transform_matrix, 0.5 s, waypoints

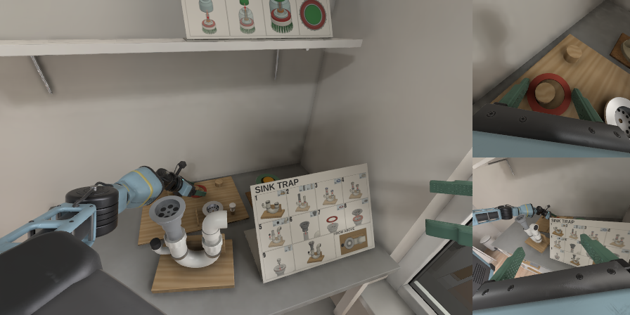R 443 -138 422, 23 89 -40, 96 -27 -4, 110. L 643 513 24, 70 -22 -68, -30 -95 0, 84. Base. Camera 116 40 645, 75 38 -55, 45 -89 0
right matrix: 0.144 0.962 0.234 0.443 0.373 -0.271 0.887 -0.138 0.917 -0.041 -0.398 0.422; gripper: 0.110
left matrix: 0.651 -0.297 0.699 0.643 -0.202 -0.955 -0.218 0.513 0.732 0.001 -0.682 0.024; gripper: 0.084
base: 0.000 0.000 0.000

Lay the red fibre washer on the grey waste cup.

left matrix: 0.663 -0.262 0.702 0.640 -0.176 -0.965 -0.193 0.512 0.728 0.004 -0.686 0.115; gripper: 0.080
